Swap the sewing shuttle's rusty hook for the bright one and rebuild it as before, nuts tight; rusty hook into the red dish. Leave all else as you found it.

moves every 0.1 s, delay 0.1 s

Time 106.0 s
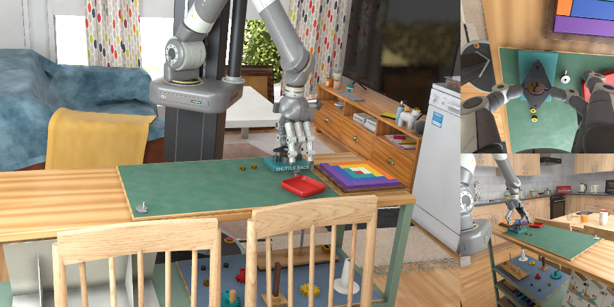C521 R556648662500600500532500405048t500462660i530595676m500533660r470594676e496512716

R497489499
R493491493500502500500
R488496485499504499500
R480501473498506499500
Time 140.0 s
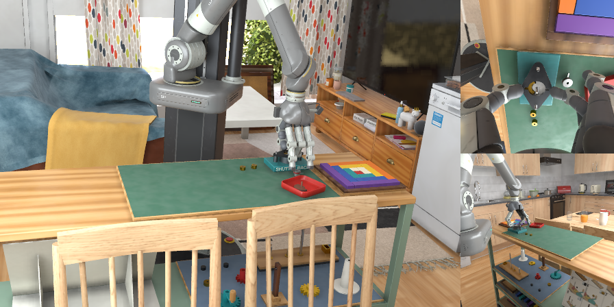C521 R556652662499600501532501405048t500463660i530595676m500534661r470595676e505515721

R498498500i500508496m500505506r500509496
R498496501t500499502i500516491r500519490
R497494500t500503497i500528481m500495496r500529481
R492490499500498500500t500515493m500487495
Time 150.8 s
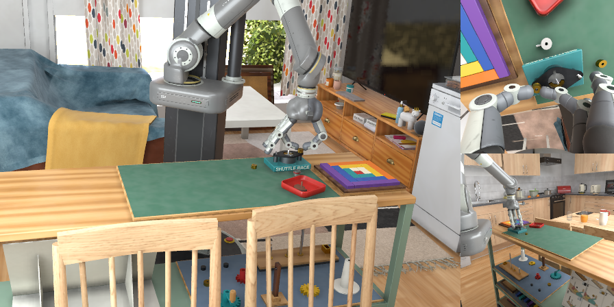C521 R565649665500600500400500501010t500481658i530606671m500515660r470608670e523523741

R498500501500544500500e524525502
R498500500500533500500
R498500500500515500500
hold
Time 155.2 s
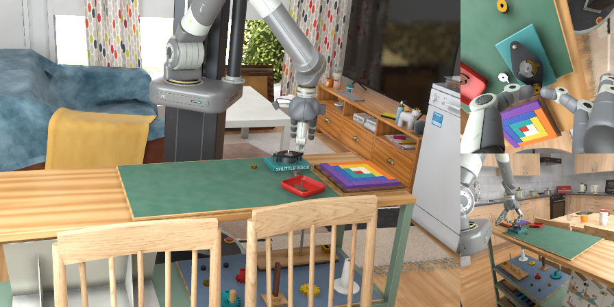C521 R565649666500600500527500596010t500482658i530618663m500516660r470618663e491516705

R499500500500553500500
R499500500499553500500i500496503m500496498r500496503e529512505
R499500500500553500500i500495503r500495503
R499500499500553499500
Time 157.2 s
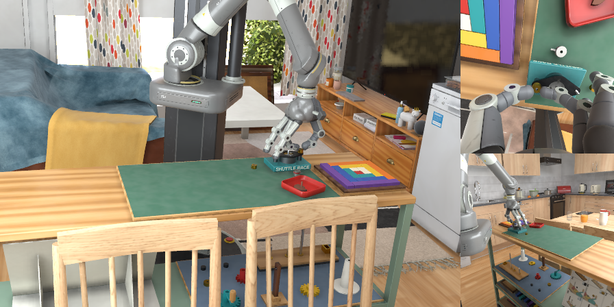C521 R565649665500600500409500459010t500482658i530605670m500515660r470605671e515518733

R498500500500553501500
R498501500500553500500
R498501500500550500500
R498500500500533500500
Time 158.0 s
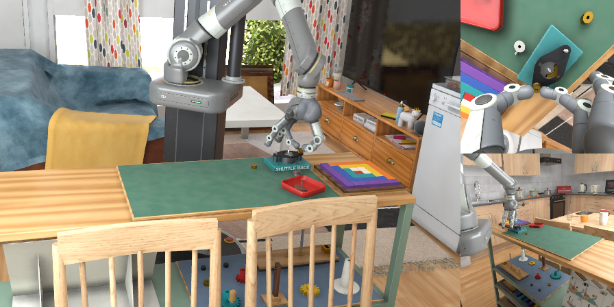C521 R565649666501600500423500564010t500481658i530605670m500515660r470605671e525524743

R498500500499496500500t500501500m500499500e511513489
R498500500499479500500t500498500m500501500e504507481
R498500500500460500500m500502500
R498500500500451500500t500498500
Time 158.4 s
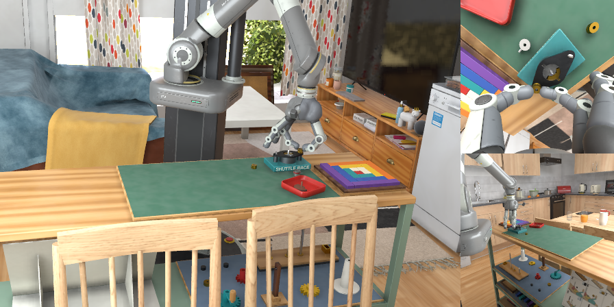C521 R565649665500600500410500544011t500481658i530605670m500515660r470605671e522522740

R499500500500448500500
R499500500500447500500
R499500500500448500500i500509494m500501500r500509494
R498500500500448500500i500514491r500512492
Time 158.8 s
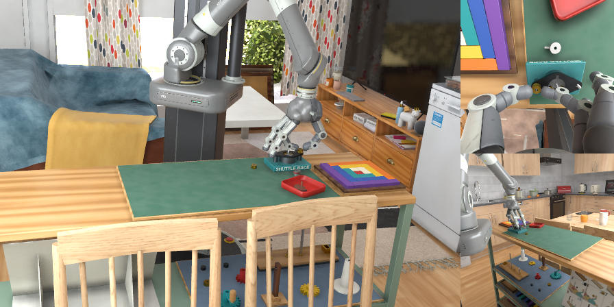C521 R565650665500600500406500466014t500479658i530605670m500517660r470605671e516518733

R498500500500447500500i500515490m500501500r500512492
R499500500500447499500i500511492r500509494
R499500500500448499500i500507495r500507495
R499500501500448500500r500507495
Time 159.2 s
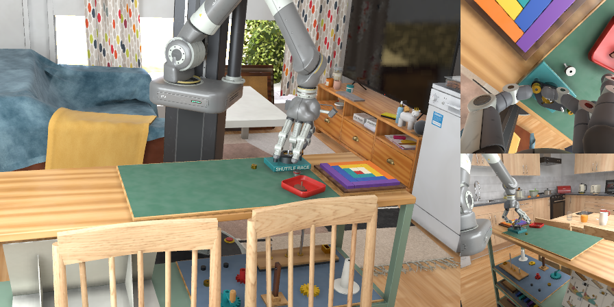C521 R565650665500600500461500408015t500479658i530621660m500518660r470619661e510515726

R499500501500447500500
R499500501500447500500i500501499e509514482
R498500500500448500500
R499500501500448500500
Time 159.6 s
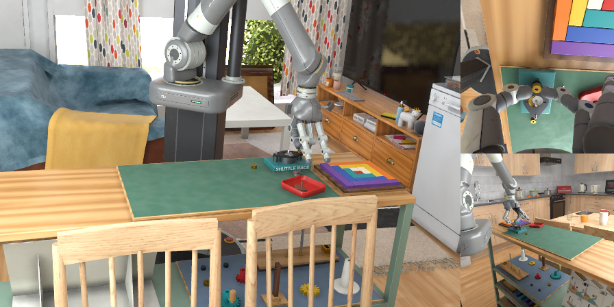C521 R565649665500600500540500408015t500479658i530624657m500518660r470625657e505514720

R499500501500447500500
R499500500500447500500
R498501501500447500500
R498501501500448500500
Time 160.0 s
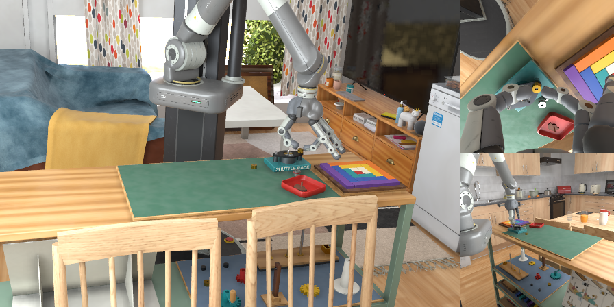C521 R566649665500600500590500457015t500479658i530625657m500518660r470625657e500514715

R498500501500448500500
R499500501500447500500e510516480
R499501501500447500500
R499500501500447500500
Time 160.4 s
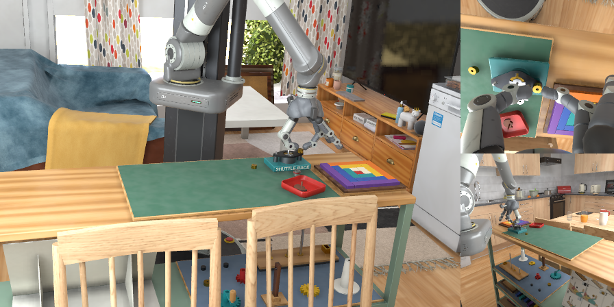C521 R566649665500600500589500546015t500479658i530625657m500518660r470625657e496515710

R498500501500447500500
R497500500500447500500
R498500500500448500500
R499500501500448500500
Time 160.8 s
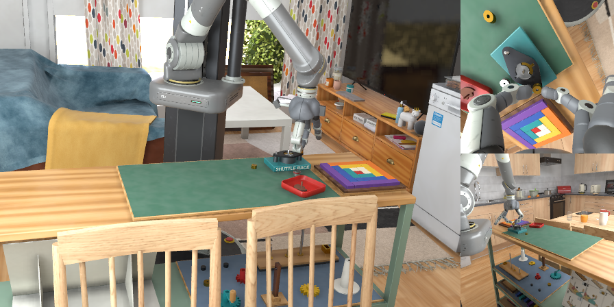C521 R565649665500600500537500593015t500479658i530625657m500518660r470625657e491516704

R498500501500449500500t500503500m500498500e509519480
R498500501500465500500t500505500m500495500
R499500501500486500500t500505500
R499500501500497500500t500505500m500495500
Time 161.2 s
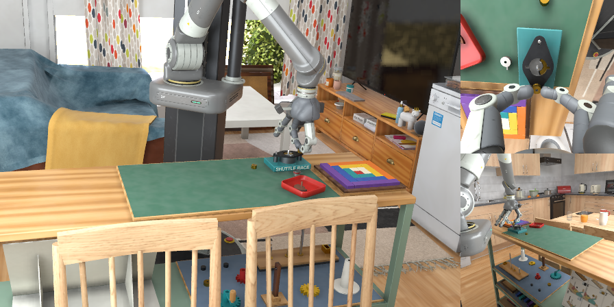C521 R565649665500600500466500594010t500482658i530625657m500515660r470625657e488517700

Rt500500499m500498499
R499501501500518499500t500502498i500494505m500496497r500497503
R499501501500541499500i500493506r500494505
R499501501500551500500i500493506r500492507
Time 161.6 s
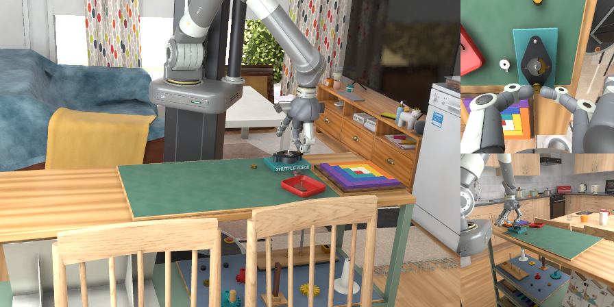C521 R565649665500600500484501599010t500482658i530622659m500515660r470623658e488517701

R499500500501553500500i500492506r500493506
R499500500500553499500i500492506r500493505
R499500500500553500500i500492505r500496503
R500500500500553500500t500501499i500493504e530512503
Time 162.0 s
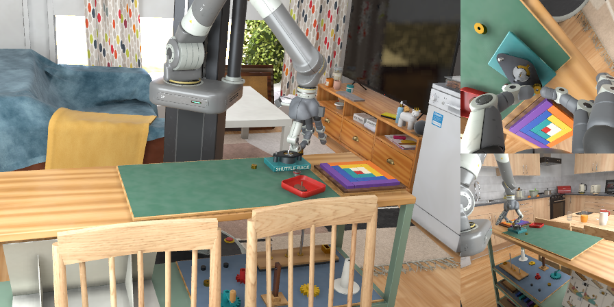C521 R565649666500600500562500579010t500482658i530613666m500516660r470614666e492516706

R499500500500553500500i500495503r500497502
R499500499500553499500i500496502
R499500499500553499500t500502499
R498500500500553500500i500498501r500497502
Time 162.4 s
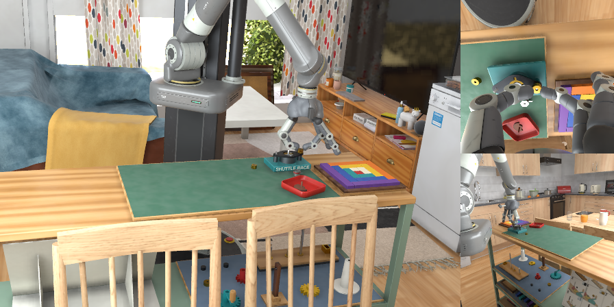C521 R566649665500600500600500508011t500482658i530606670m500515660r470611668e497515711

R498500500500553500500
R498501500500553500500
R498501500500553500500e530514505
R498501501500553500500
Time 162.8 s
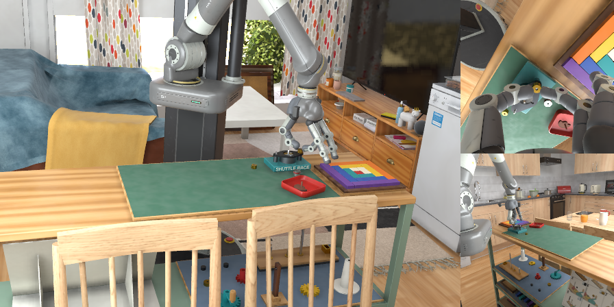C521 R565649665500600500574500432010t500481658i530605670m500515660r470609669e501515716

R498500501500553500500
R498500501500553500500
R498501501500553500500
R499501500500553500500
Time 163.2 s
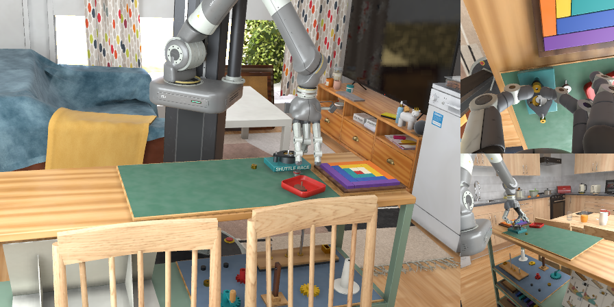C521 R565649665500600500501500400010t500481658i530605670m500515660r470609669e506515721

R499501500500553500500e531518509
R499500500499553500500
R499500500499553500500
R498501501500553500500
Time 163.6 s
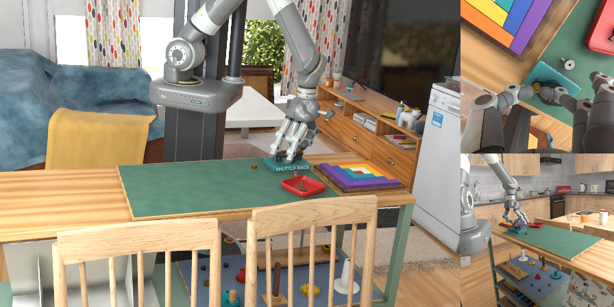C521 R565649665500600500435500424010t500481658i530605670m500515659r470609669e511516728

R498501501500553500500
R498501501500553500500
R498501501500553500500
R498501501500553500500
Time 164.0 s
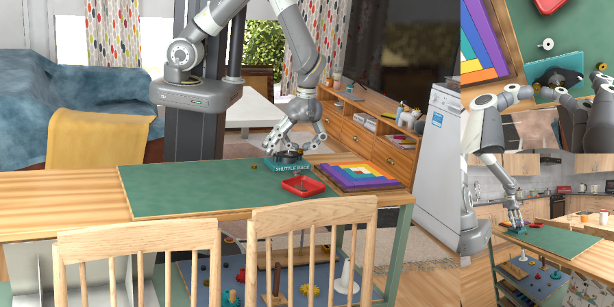C521 R565649665500600500400500496010t500481658i530605670m500515659r470609669e517518734

R498501500500551500500e535529513
R498500500500535501500
hold
R498500500500502500500
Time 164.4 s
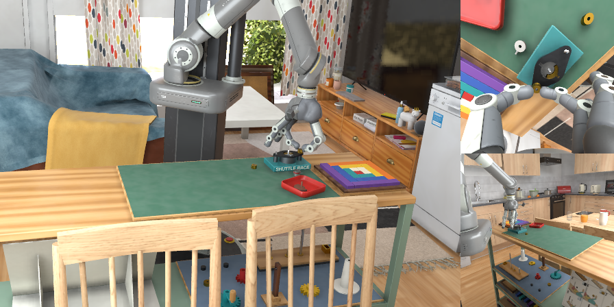C521 R565649666500600500423500564010t500481658i530605671m500515659r470609669e523523741

hold
Rm500497499r500499500
R498500500499499500500t500501500m500499500
R498501500499497500500t500499500m500501500r500501500e511512489
R498501500500482500500t500498500m500502500e504507480
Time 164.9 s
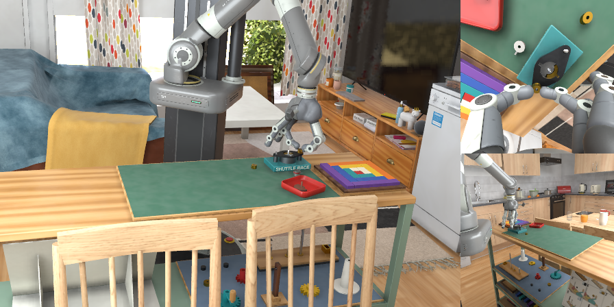C521 R565649665500600500423500563010t500481658i530605671m500515660r470608670e523523741

R498500500500464500500
R498500500500453500500
R499500501500448500500t500499500r500501499
R499500499500447499500
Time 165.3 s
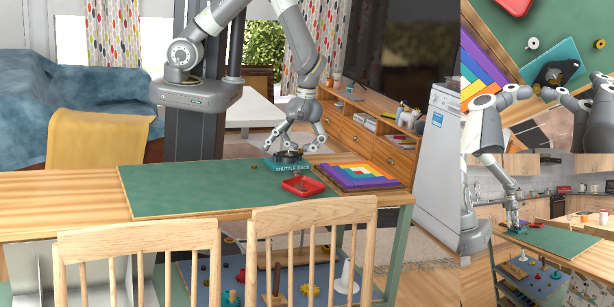C521 R565650665500600500402500521014t500480658i530605671m500516660r470610669e518519735

R499499499500448499500r500502498
R498499500500448500500i500509494m500501500r500505496
R499500501500447500500i500514491r500514489
R499501500500447500500i500515489
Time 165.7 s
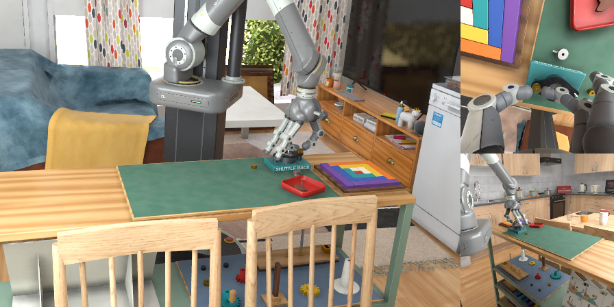C521 R565649665500600500418500443014t500479658i530606670m500517660r470607671e511516728

R498500500500447500500i500511492r500512491
R499499500500447500500i500507495r500506495
R499500500500447500500i500504497r500505496
R499501501500447500500r500506495
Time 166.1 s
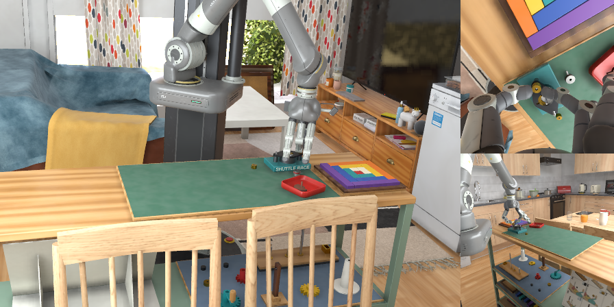C521 R565649665500600500486500401015t500479658i530623658m500517660r470618663e506515722

R499501501500448500500
R499500501500448500500i500503497r500503497
R499500500501448500500r500502498e509515481
R498500500501447500500r500502498
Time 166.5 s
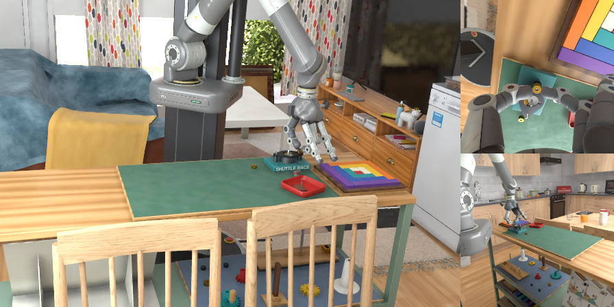C521 R566650665500600499562499422015t500479658i530622660m500517660r470623659e501514716

R498501501500447500500r500504496
R498500501500447500500
R499500501500447500500
R499500501500448500500
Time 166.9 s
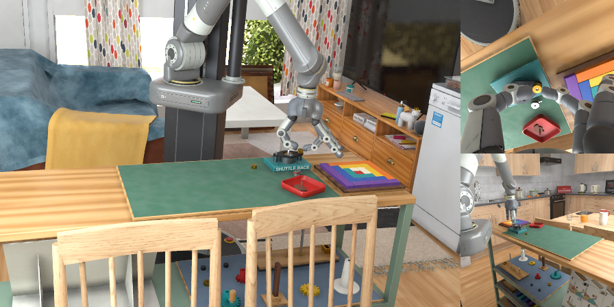C521 R565649665500600500600500493015t500479658i530622659m500517660r470622659e497515711

R498501501500448500500
R498500501500447500500
R498500501500447500500
R498500501500447500500e509518479
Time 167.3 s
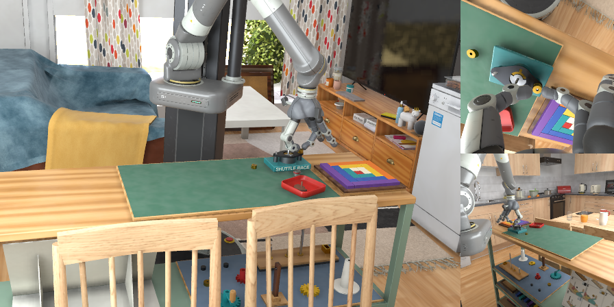C521 R565650665500600500580500559015t500479658i530622659m500517660r470622659e492516706

R498500501501448500500
R499500501501447500500
R499500500500447499500t500501500i500503497r500502498
R498500501500461499500t500505500m500496500
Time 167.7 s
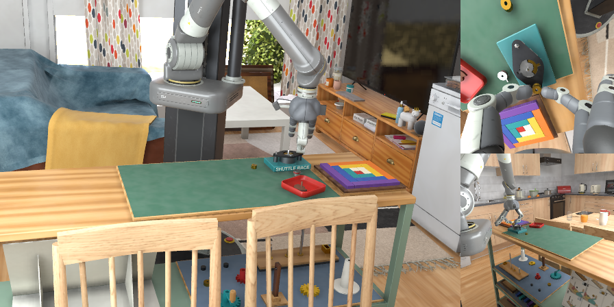C521 R565650666499600500511500599015t500479658i530622659m500517660r470622659e488517700

R498500501500483500500
R499500501500496500500t500505500i500503497m500496500r500503497
R499500501500499500500t500500499m500500501
R499501501500514499500t500501498i500502498m500497498r500502498
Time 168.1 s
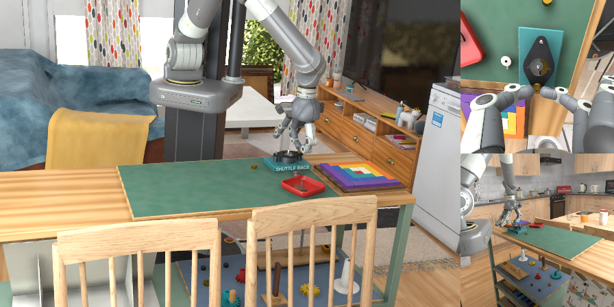C521 R565649665500600500465500594010t500482658i530621660m500515660r470621660e486518698

R499501501500536499500t500502498i500499501m500496498r500499501
R499500501500550500500t500502499i500496503r500497503
R500500501500553500500i500496503r500496503e530510504
R500500500500553500500i500496503r500496503
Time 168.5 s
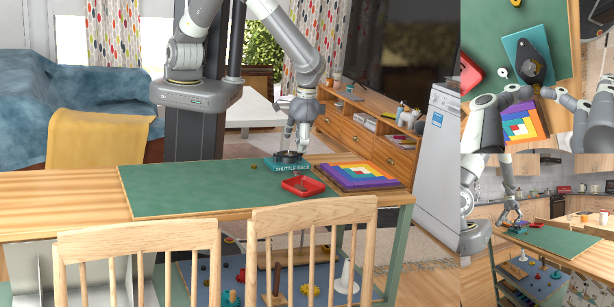C521 R565650665500600500511500599010t500482658i530619662m500515660r470619662e488517700

R499500500500553500500i500494504r500497502
R499500500500554499500i500494504r500496503
R499500500500554499500i500494504r500495503
R499500499500553500500i500494503r500495503
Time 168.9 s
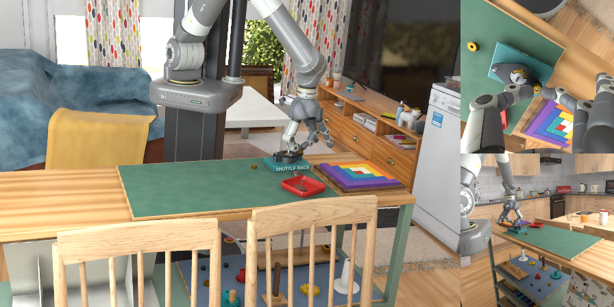C521 R565650666500600500580500560010t500482658i530613667m500515660r470614666e493516706

R499500499500553500500
R498500499500553500500i500496502r500495503
R498501500500553500500e530513504
R498501500500553500500
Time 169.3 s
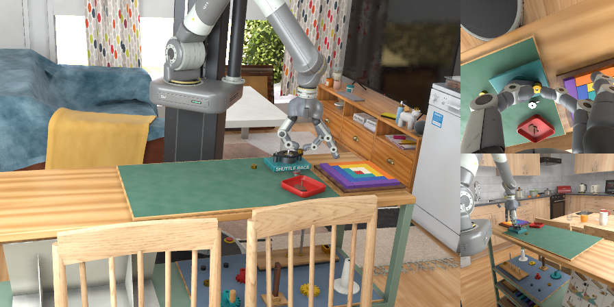C521 R566649665500600500598500482010t500482658i530606670m500515660r470609669e497515711

R498501500500553500500
R498501500500553499500
R498501500500553500500
R498501500500553500500
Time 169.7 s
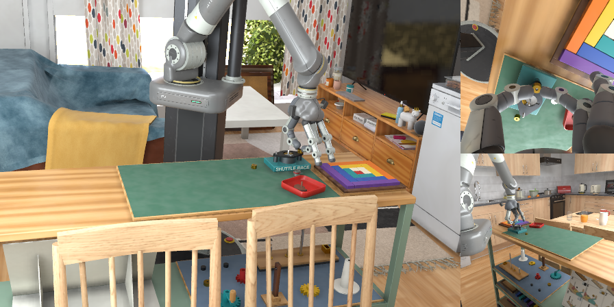C521 R566650665500600500553500415010t500482658i530606670m500515660r470606671e502514717

R498501500500553500500
R498501501500553500500
R498501501500553500500e531517508
R498501501500553500500
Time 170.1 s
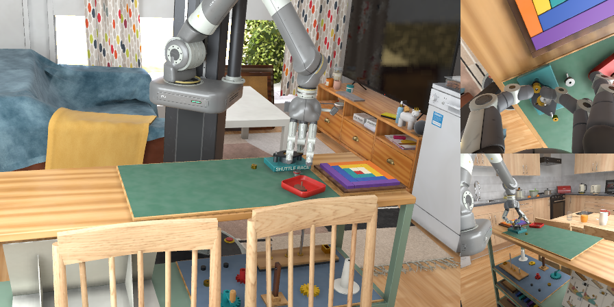C521 R565650665500600500474500403010t500481658i530606670m500515660r470606671e506515722

R498501501500553500500
R498501501500553500500
R498501501499553500500
R498501501499553500500
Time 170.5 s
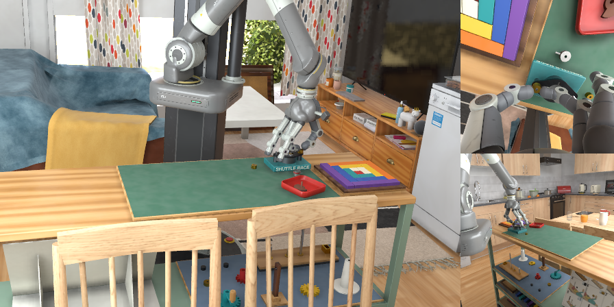C521 R565650665500600501412501453010t500481658i530606670m500515660r470606671e512516728

R498501500500553500500
R498501500500553500500
R498501501500552500500
R498500500500538500500
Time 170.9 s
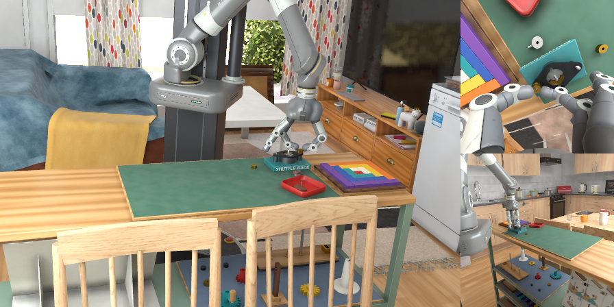C521 R565650665501600500406501533010t500481658i530606670m500515660r470606671e518519735

R498500500500517500500
hold
hold
Rt500502499m500498499
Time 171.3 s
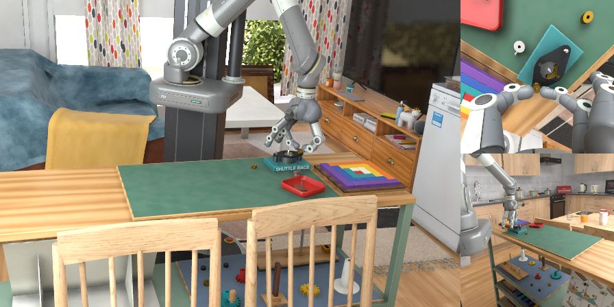C521 R565650666501600500423501564010t500481658i530606670m500515660r470606671e520520738

R498500500500495500500t500501500m500499500
R498501500500476500500t500499500m500501500
R498501500500456500500t500497500m500503500e508511483
R498500500500448500500
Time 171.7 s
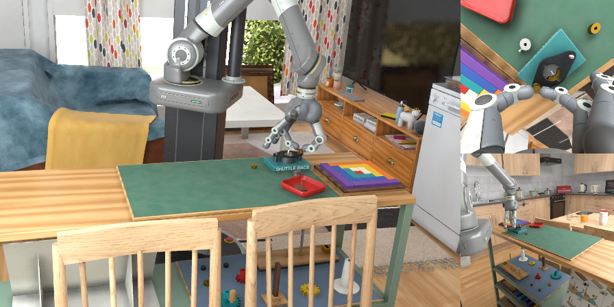C521 R565650665500600500409500542011t500481658i530606670m500515660r470606671e519520737

R499500500500447500500t500498500m500502500
R499500500500447500500i500502499m500501500r500502499
R498500500500447500500t500501500i500510493r500510493
R499500500500447499500i500513492r500514490
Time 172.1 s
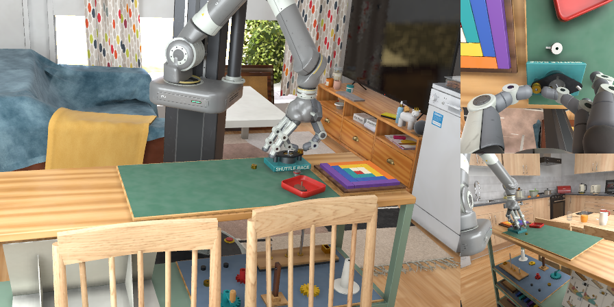C521 R565650665500600500407500462015t500479658i530607670m500517660r470607670e514517730

R499499500500447499500i500512491r500514490
R498500500500448500500i500510493r500510492
R499500500500448500500i500505495r500506495
R499500500500447500500i500503497
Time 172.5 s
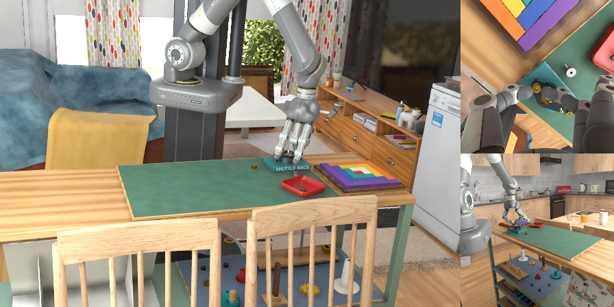C521 R565650665500600500455500411015t500480658i530619662m500518660r470622659e508515724

R499500500500447500500i500505496r500505496
R499500501500448500500i500503497
R499500501500448500500i500506494r500503497
R498501501500447500500e509515481
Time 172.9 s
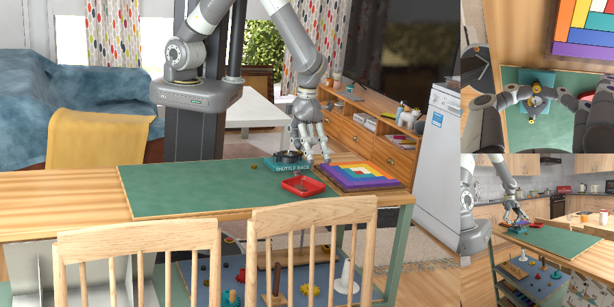C521 R566650665500600500543500410015t500480658i530619662m500518660r470625657e503515718

R498501501500447500500i500503497
R499500501501447500500
R499500501501448500500i500506495
R498501501500448500500
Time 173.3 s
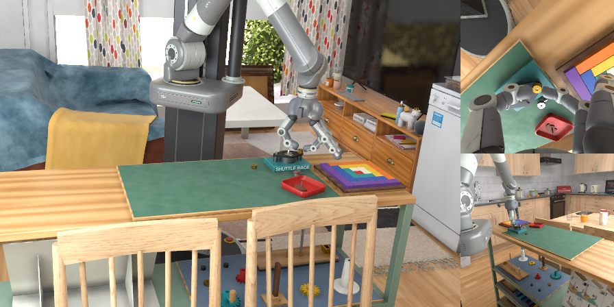C521 R566650665500600500596500471015t500480658i530618663m500518660r470625657e499515713

R498500501500447500500
R499500501500447500500
R499500500500448499500
R498500501500447500500e508517480
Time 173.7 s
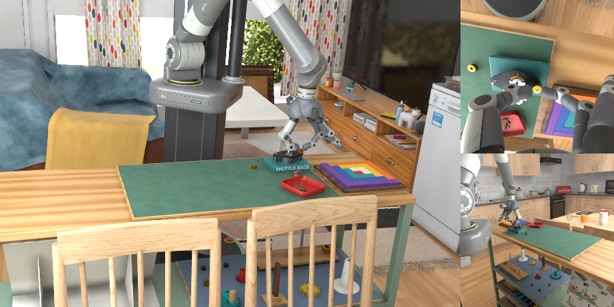C521 R566650665500600500587500549015t500480658i530624657m500518660r470625657e494515707

R498500501500447500500
R499501501500447500500
R498501500500447500500
R497500500500447500500
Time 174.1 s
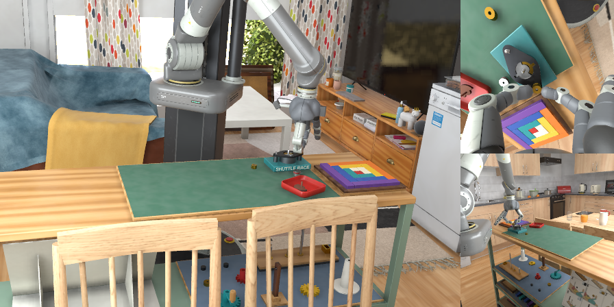C521 R566650665500600499533500594015t500480658i530625657m500518660r470625657e490517702

R498499501500451500500t500504500m500496500
R499500501501470500500t500505500m500495500
R499500501501489500500t500505500m500495500
Rt500500499m500499499
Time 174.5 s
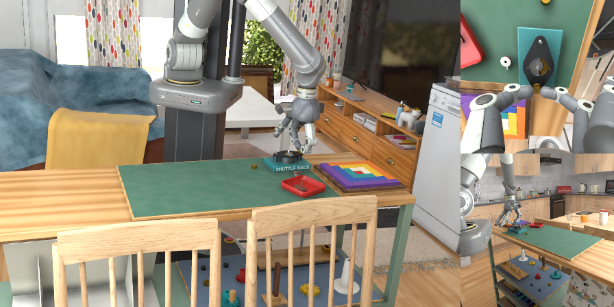C521 R565650665500600500466500594011t500482659i530625657m500516660r470625657e486519697

R499501501500503499500t500501498i500498501m500496498r500497503
R499501501500521499500t500502498i500495504m500496497r500493506
R499500501500541500500i500493506e528509502
R499500501500550500500i500492506r500492506
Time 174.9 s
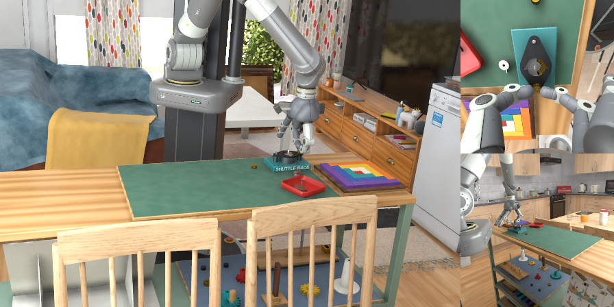C521 R565650665500600500487500599011t500482658i530621660m500515660r470621660e486518698

R500500501500551500500i500492506r500492506
R499500500500550500500i500493505r500492506
R499500500500550500500i500492505r500492505
R499500500500550500500
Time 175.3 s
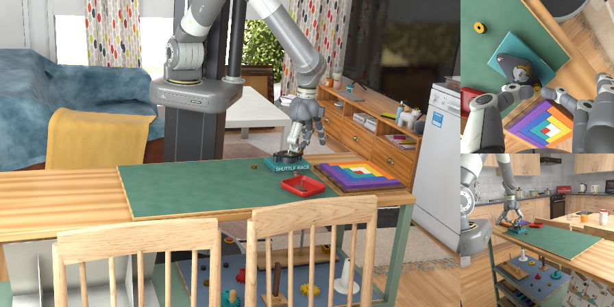C521 R565650666500600500560500580011t500482658i530613666m500516660r470612667e491516704

R499500499500550500500i500494504r500496502
R499500499500550500500r500497502
R499500499499550499500
R499500499499550499500
